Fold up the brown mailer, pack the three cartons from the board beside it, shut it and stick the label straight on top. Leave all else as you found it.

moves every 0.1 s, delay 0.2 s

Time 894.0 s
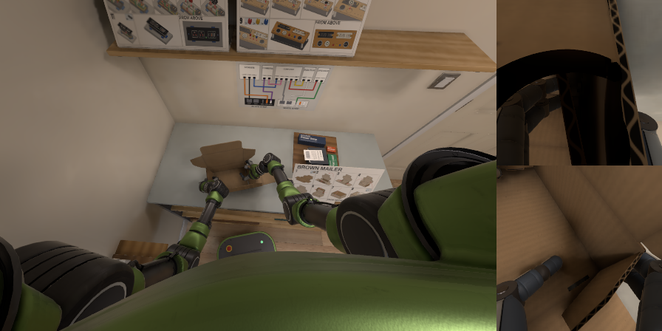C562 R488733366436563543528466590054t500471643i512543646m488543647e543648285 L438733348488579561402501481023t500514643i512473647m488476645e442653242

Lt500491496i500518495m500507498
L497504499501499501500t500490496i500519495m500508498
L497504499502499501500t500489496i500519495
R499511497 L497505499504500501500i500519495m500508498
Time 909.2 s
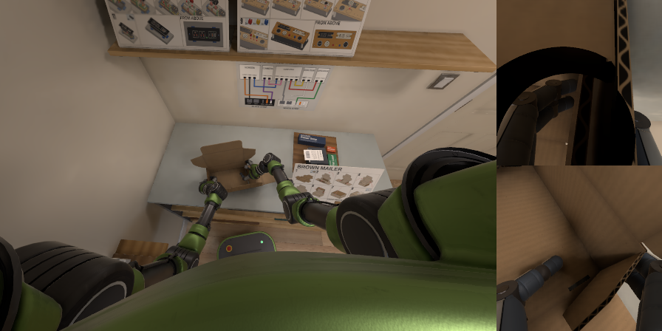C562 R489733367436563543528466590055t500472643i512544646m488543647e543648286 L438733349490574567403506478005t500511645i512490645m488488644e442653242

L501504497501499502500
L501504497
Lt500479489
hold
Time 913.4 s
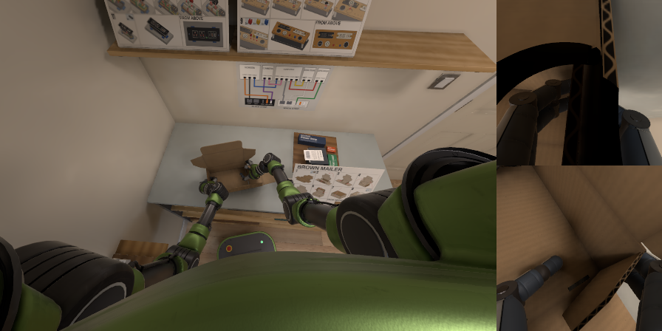C562 R489733366436563543527466590054t500471643i512543646m488543647e543648286 L438733348488575565402501481004t500511645i512490645m488489644e442653241

Li500506498m500501500
Lt500490496
Lm500500499
L500520496
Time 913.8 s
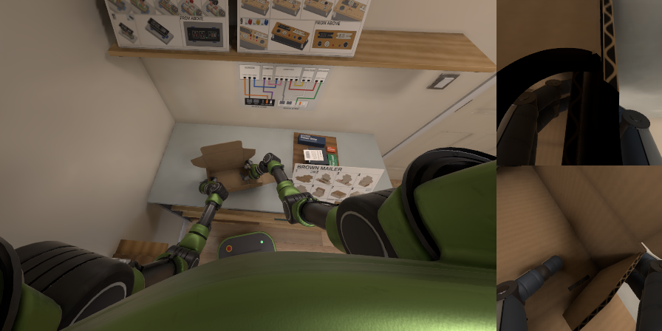C562 R489733367436563543527466590054t500472643i512543646m488543647e543648287 L438733349489574566402503480005t500511645i512490645m488488644e441653242

Li500505498m500500499
Lm500500501
hold
hold
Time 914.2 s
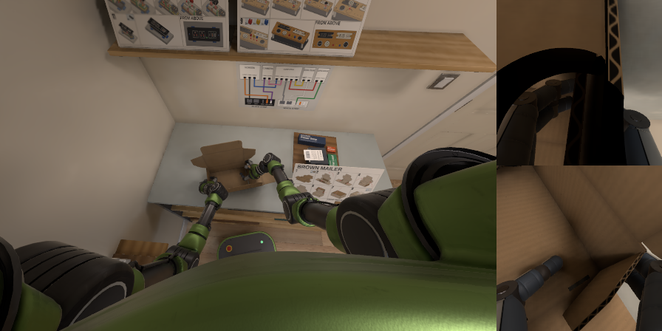C562 R489733367436563543527466590054t500472643i512543646m488543647e543648286 L438733349489574567402505479005t500511645i512490645m488488644e441653242

L500521496
L500522496506501507500m500501499
L500523496t500491496
hold
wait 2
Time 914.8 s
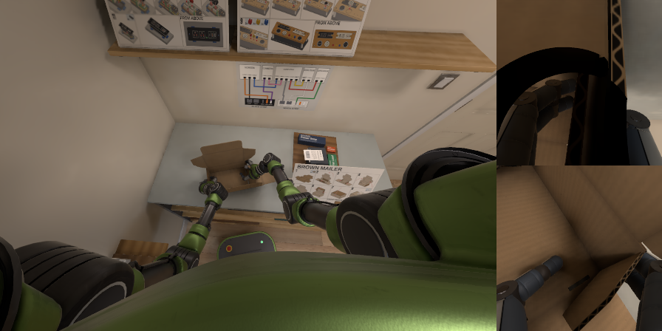C562 R489733367436563543527466590054t500472643i512544646m488543647e543648287 L438733350490573568403507478005t500511645i512490645m488488644e441653242

L500518496501503509500t500488495i500507498m500502499
L500513496498503509500t500481491i500512495m500508497
L500509496497503508500t500478488i500514493m500510496
L500505497498501505500i500515493
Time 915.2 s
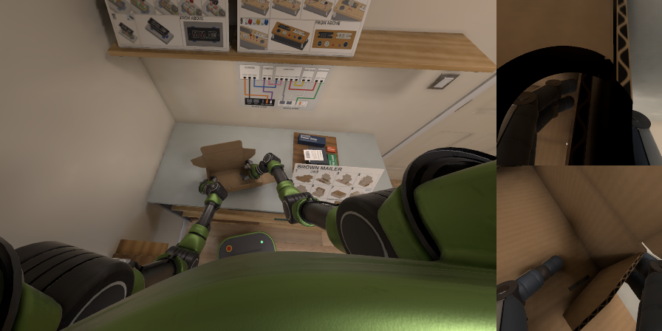C562 R489733367436563543527466590055t500472643i512544646m488543647e543648286 L438733349490574567403506478005t500511645i512490645m488488644e441653242

L500504497
hold
hold
hold
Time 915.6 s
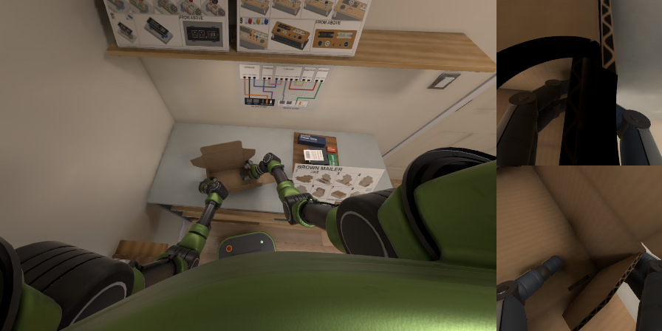C562 R489733366436563543527466590055t500471643i512543646m488543647e543648285 L438733348489576564402501481004t500511644i512490645m488490644e442653241

hold
L501507497502499502500t500482492i500513495m500506498
L501510497503499502500t500485493i500511496m500504498
L501513497504499502500t500487494i500509497m500503499
L500515497505499502500t500488494i500508497m500502499
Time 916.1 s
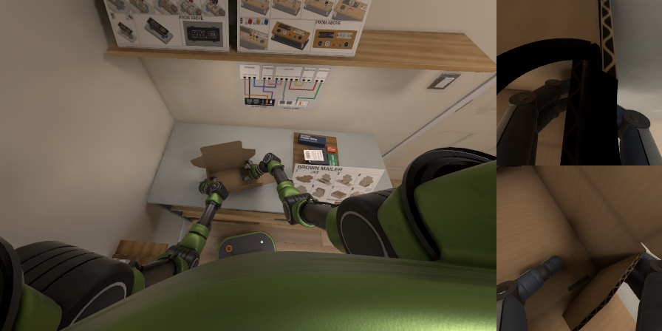C562 R489733366436563543527466590054t500471643i512543646m488543647e543648285 L438733348488575565402501481004t500511645i512490645m488489644e442653241

L500517496506499502500t500489495m500501499
L500519496507499503500i500506498
Lt500489496m500501500
Lt500490496m500500501
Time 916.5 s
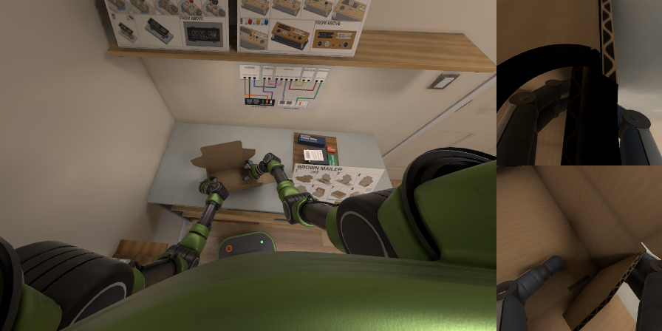C562 R489733367436563543527466590054t500471643i512543646m488543647e543648286 L438733349489575565402501481005t500511645i512490645m488489644e441653242

hold
hold
L500521496506500506500i500505498
L500523496507500506500
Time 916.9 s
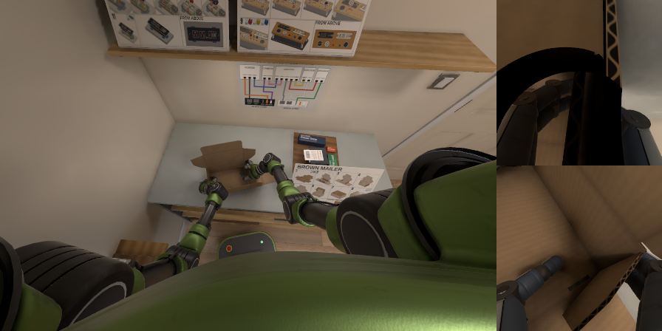C562 R489733367436563543527466590054t500472643i512543646m488543647e543648286 L438733349489574566402504480005t500511645i512490645m488488645e441653242

hold
hold
Lm500500499
hold
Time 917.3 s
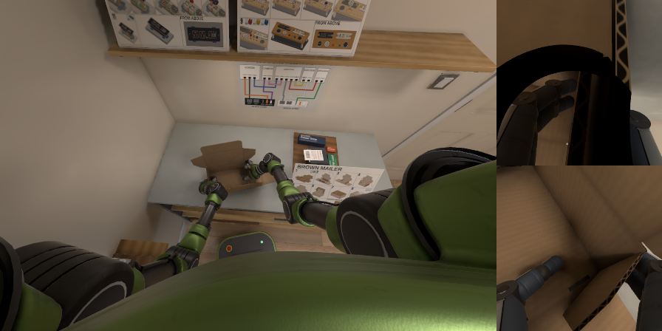C562 R489733367436563543527466590054t500472643i512544646m488543647e543648287 L438733350490572568403508477005t500512645i512490645m488488645e441653242

hold
L499524494503503512500t500485493i500509497m500505498
L498524494502503514500t500478489i500514494m500510496
L497524494502503516500m500510496
L496524494502503517500i500515493m500510496
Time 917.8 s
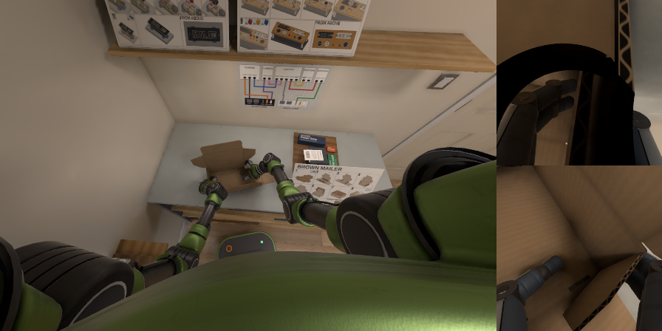C562 R489733367436563543527466590055t500472643i512544646m488543647e543648287 L438733350489572568403507477004t500511645i512490645m488488644e441653242

L496524494502503517500t500479489
L495524493501503517500
hold
hold
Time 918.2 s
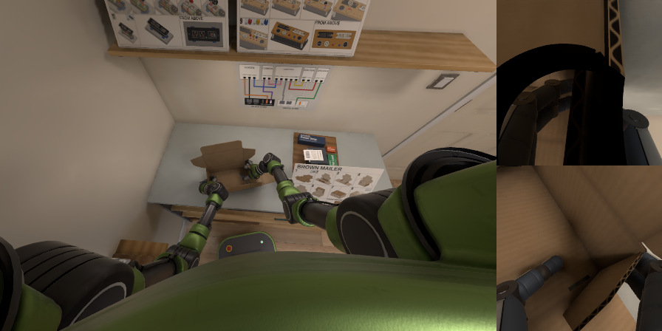C562 R488733367436563543527466590055t500472643i512544646m488543647e543648287 L437733350487572568402502478004t500509644i512489646m488488644e441653242

hold
L496524494
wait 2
Lt500485492i500514494m500508497
Lt500488494i500512496m500505498
Lt500491496i500510497m500503499
Lt500492496i500509497m500502499
Lt500493497i500508498m500502500
Lt500494498i500507498m500501500
Lt500495498
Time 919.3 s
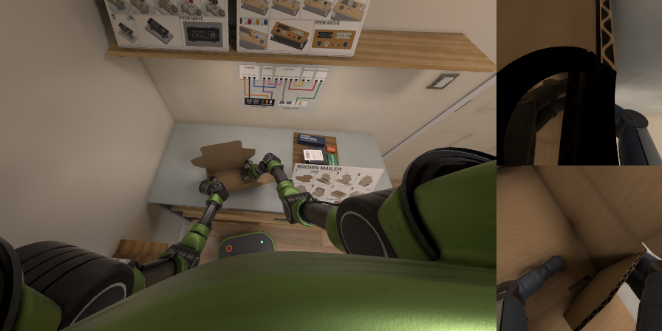C562 R488733367436563543527466590055t500472643i512544646m488543647e543648287 L437733350485572567402500479005t500508644i512487646m488486645e441653243

Li500507498m500501500
Lt500496498
hold
Lt500497498i500506498m500499500
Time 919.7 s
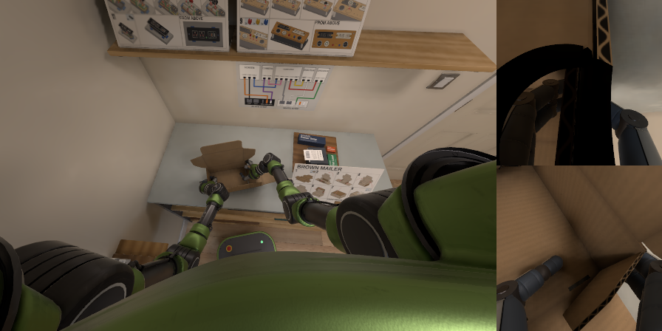C562 R488733367436563543527466590055t500472643i512544646m488543647e543648287 L437733350485572568402498480006t500509644i512486646m488486645e441653243

Lt500498499
Li500505499
hold
Lt500498500i500504499m500499501
Lt500499500
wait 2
Lt500499500i500502500
Lt500499500i500501500
L497523494502500509500t500502500i500499500m500499500
L498521494501500508500i500498500
L498520494501500507500t500502500m500501500
L499518494501499505500i500498500m500503500
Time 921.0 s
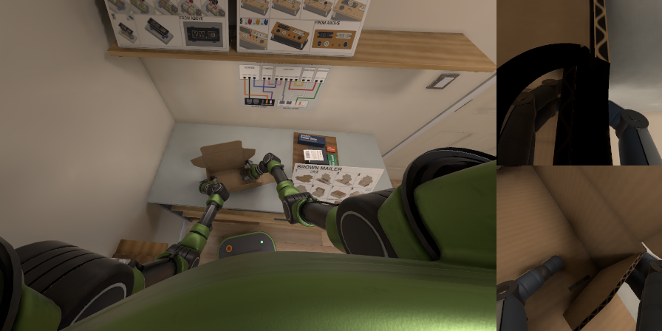C562 R488733367436563543527466590055t500472643i512544646m488543647e543648287 L437733349485573567402498481010t500511645i512485647m488483646e442653243

L499516495501498504500
L499515495502497502500i500497501
L499513496502497501500i500496502
L500511496501497500500
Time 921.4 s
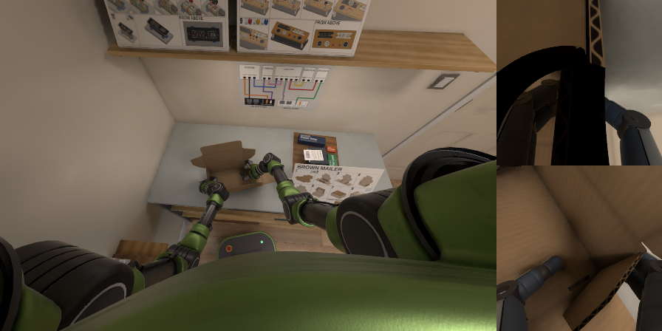C562 R488733366436563543527466590055t500472643i512544646m488543647e543648286 L437733349486574566402496483009t500512645i512486645m488485646e442653242

L500509497501497500500i500495503
L500508497500497500500i500494503
Li500493503
Li500492503
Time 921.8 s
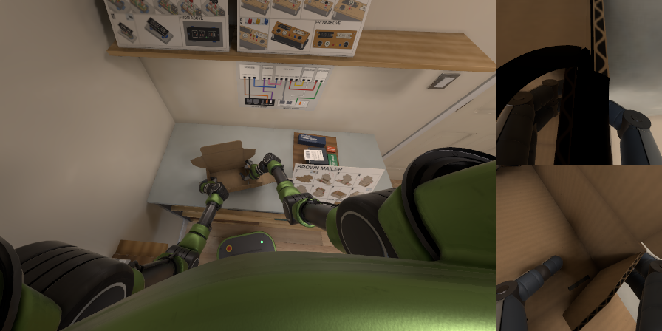C562 R489733366436563543527466590055t500472643i512543646m488543647e543648285 L438733348487575565402499482009t500512645i512487645m488486646e442653241

Li500491504
hold
Li500490504
Li500489504
L500506498499499500500t500507500i500485503m500496500
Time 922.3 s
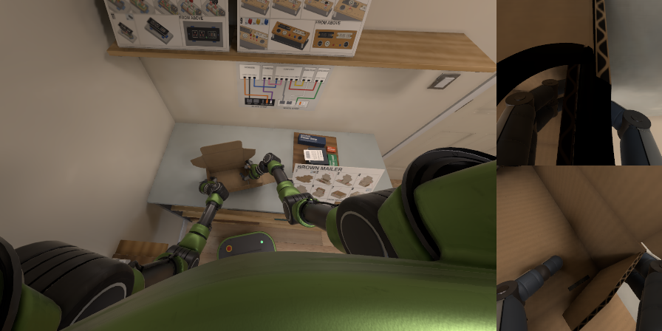C562 R489733366436563543527466590055t500472643i512543646m488543647e543648285 L438733348487575565402499481009t500512645i512486646m488486646e442653241

L501503498497499499500i500484503
L501501499495499498500t500508500i500481503m500494500
L501500500494499498500t500505500i500482502
L501500501495499499500i500485502
Lm500499500
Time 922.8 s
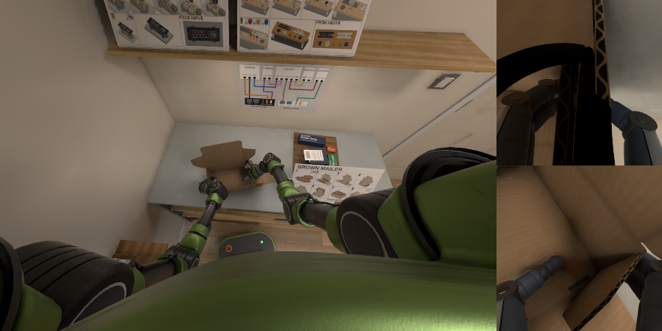C562 R489733366436563543527466590055t500472643i512543646m488543647e543648285 L438733347488577563402500481020t500519645i512480647m488482646e442653241

Li500495501
L499501501499500500500i500499500
Li500502500
Li500504500
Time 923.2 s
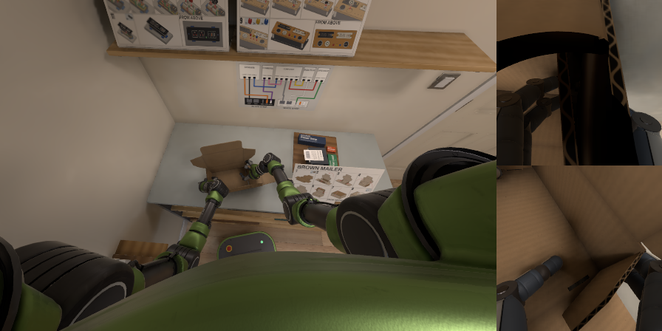C562 R488733366436563543527466590055t500471643i512543646m488543647e543648285 L438732347488579559402500480031t500521645i512468648m488478646e442653242

Li500506499m500501500
Li500507499m500502500
Li500506499m500500501
L500501500501500500500t500499500i500503499m500501500
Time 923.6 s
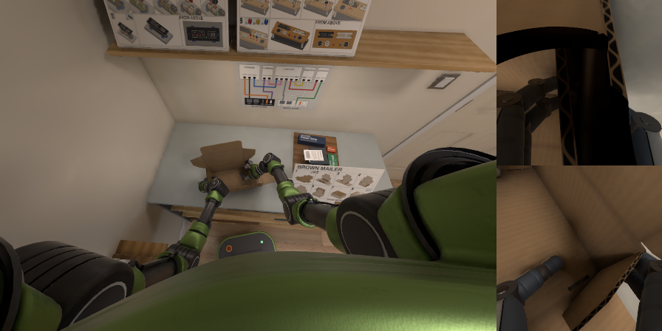C562 R488733366436563543527466590055t500471643i512543646m488543647e543648285 L438732347488580559402500480030t500522645i512471648m488478646e442653242

L500501500502500500500t500494498i500505498m500505498
Lt500487495i500511496m500511496
L499501500t500481492i500516494m500516494
Lt500484493i500515495m500515495
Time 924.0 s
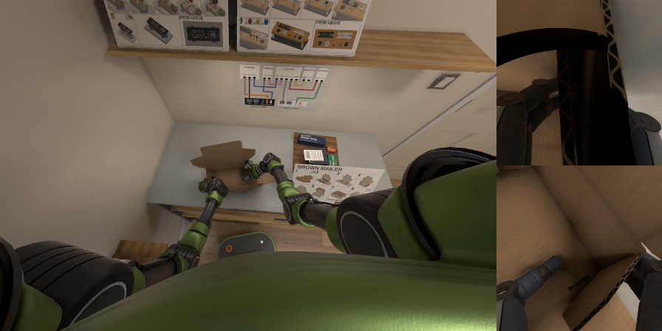C562 R488733366436563543527466590054t500471643i512543646m488543647e543648285 L438732347488579560402500480026t500520645i512476647m488479647e442653242

Lt500487495i500510498
Lt500490496i500504500m500508498
Lt500489495i500505499m500509497
Lt500487494i500507498m500511497
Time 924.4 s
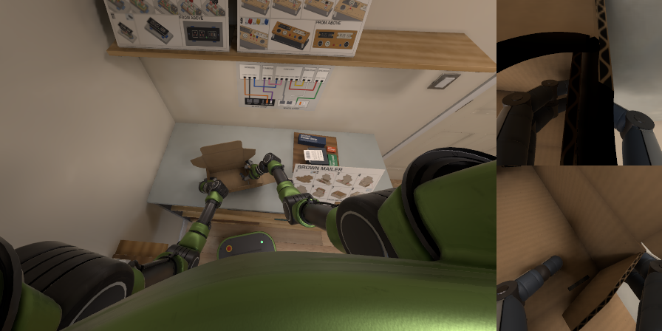C562 R489733366436563543527466590054t500471643i512543646m488543647e543648285 L438733347488579560402500480005t500510641i512488644m488488644e442653241

Rm500496500 Lt500485494i500508498m500512496
R499509497t500487503i500499501m500499500
R499507496t500482503i500503501m500504500 Lt500485493i500509497m500513495
R499505495t500479502i500506500m500507499 Lt500484492i500510497
R499503494t500477502i500506499m500507499 Lm500514495
R499501493t500472502i500506500
R499500492t500469501i500505500m500502500
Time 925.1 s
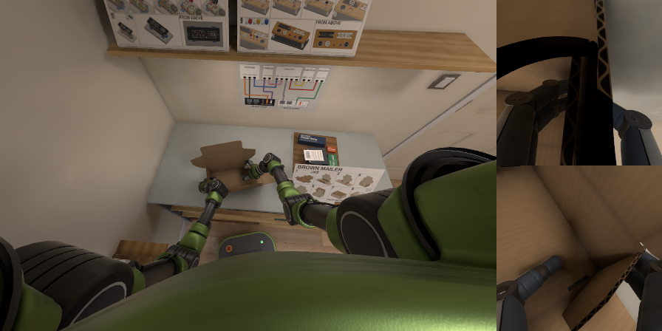C562 R489732366436564544528466590060t500470643i512547647m488547647e543649283 L438732347488579560402500480004t500509642i512488644m488489645e442653241

R500499492t500466500
R499499492t500467497i500503499
Rt500468497
Rt500470495
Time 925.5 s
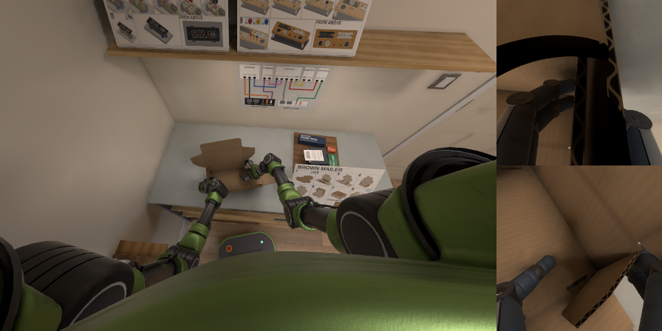C562 R489731364436563544529467590074t500459646i512549647m488550646e544649281 L438732346488579560402500480004t500510642i512489644m488489645e441653240

Rt500473495i500506498
Rt500474495i500508498 Lt500482491i500507498
hold
Ri500510498
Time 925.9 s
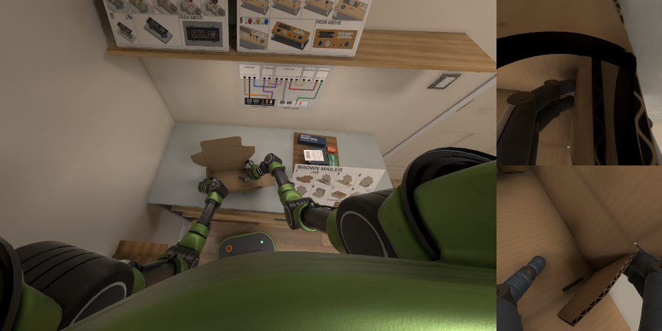C562 R489731364436563543530468590083t500449645i512546647m488550646e544649280 L437732346488579560402500480004t500510643i512490644m488489645e441653240

Ri500511498
R498503497i500512498
R500503497 B500502500
R502503496t500479496i500512498 B501504500
